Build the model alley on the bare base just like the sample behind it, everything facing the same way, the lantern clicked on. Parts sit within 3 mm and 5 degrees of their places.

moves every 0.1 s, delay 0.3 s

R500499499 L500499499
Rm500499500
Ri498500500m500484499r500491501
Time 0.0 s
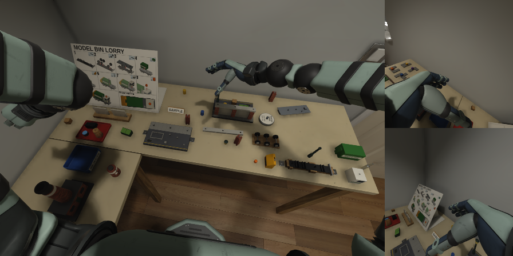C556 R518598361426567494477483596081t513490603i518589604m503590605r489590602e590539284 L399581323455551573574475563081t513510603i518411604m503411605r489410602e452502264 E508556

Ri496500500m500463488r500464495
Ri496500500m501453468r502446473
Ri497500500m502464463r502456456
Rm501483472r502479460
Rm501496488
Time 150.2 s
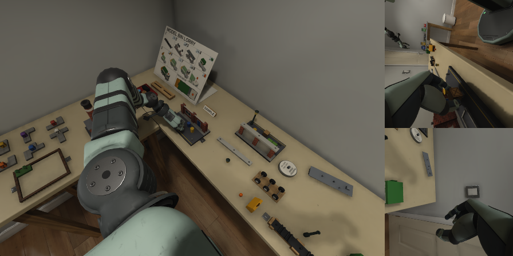C553 R645616222543588481542500591015t513520605i513559605m505536563r491534555e581514190 L486670381541586531436503577010t514477604i513445605m505462553r492463547e447578344 E550553

L500499499
L500499499499500500500
L500499500499500501500
L500500500
L500502499
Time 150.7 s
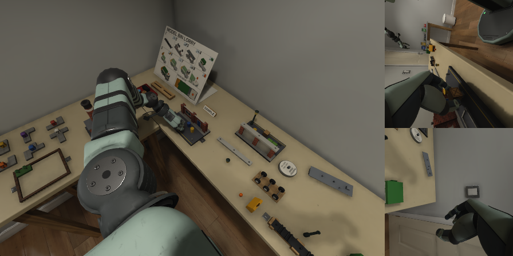C553 R645616222543588481542500591015t513520605i513559605m505536563r491534555e581514190 L486671381541586531436503577010t514477604i513445605m505462553r492463547e447578344 E550553

L500504498
L500504498
L500505498
hold
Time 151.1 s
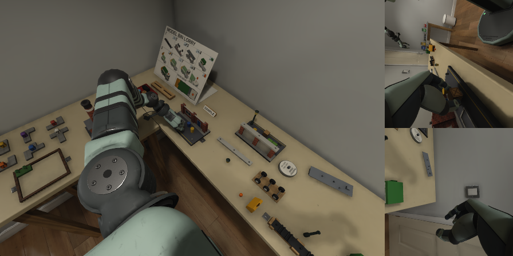C553 R645616222543588481542500591015t513520605i513559605m505536563r491534555e581514190 L486672381540586530436503577010t514477604i513445605m505462553r492463547e447579344 E550553

L500501498
hold
hold
L500499499
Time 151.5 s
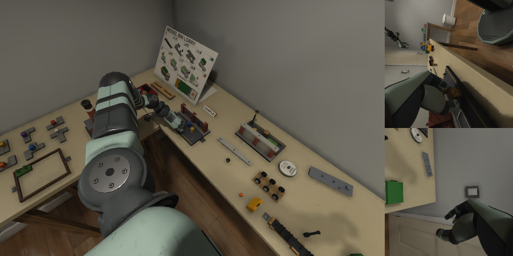C553 R645616222543588481542500591015t513520605i513559605m505536563r491534555e581514190 L486673381540586530436503577010t514477604i513445605m505462553r492463547e447581344 E550553

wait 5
Lt501491498i501510498
L500498499t500497499i500503499
Lt500501500i500499500
hold
L501498498t500501500i500499500
Lt500501500
Lt500503500i500497500
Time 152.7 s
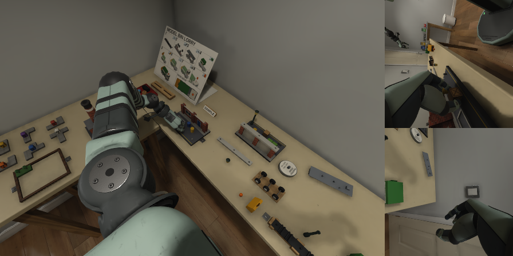C553 R645616222543588481542500591015t513520605i513559605m505536563r491534555e581514190 L486673381540586530436503577013t514478604i513443605m505462553r492463547e447580344 E550553

Lt500504500i500496500
hold
Lm500501503r500501503 E497500
Li500499500m500500505r500501504 E481501
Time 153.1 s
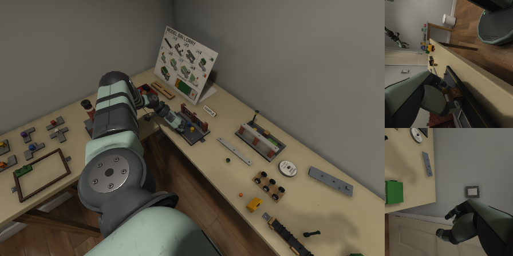C553 R645616222543588481542500591015t513520605i513559605m505536563r491534555e581514190 L486673381540586530436503577016t513481604i513441605m505462553r492463547e447580344 E550553

Li500499500m500500505r500501504 E452503
Lt499501500m500500505r500501504 E420504
Lm500500504r500501504 E401505
Lm500501504r500501504 E403505
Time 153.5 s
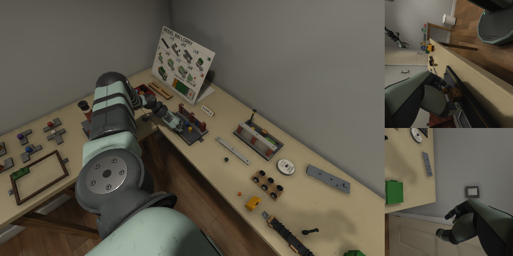C553 R645616231544588483536500593015t513520605i513559605m505536563r491534555e584513195 L476673380538586533431503573019t513483604i513439605m505463557r492465550e440580341 E546553

E428504
hold
hold
hold
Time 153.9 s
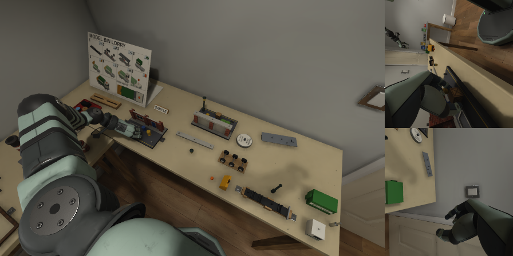C554 R634615286547588501498500600015t513520605i513559605m505536563r491534555e591513229 L422672360523586545409503542020t513483604i513438605m505464562r492466555e403580310 E524554

hold
hold
hold
L501497499i500499500
L502487499
